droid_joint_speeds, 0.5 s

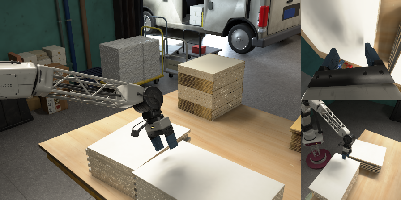R joints -31 25 13 75 -32 62 -2, 925 448 1102, 36 -33 -87, -65 59 -49, 71. Camera 920 -602 1765, -4 91 -41, 100 3 -3

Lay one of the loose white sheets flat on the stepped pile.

[-0.21, -0.04, 0.17, 0.12, -1.03, 0.16, 0.78, 0.25]
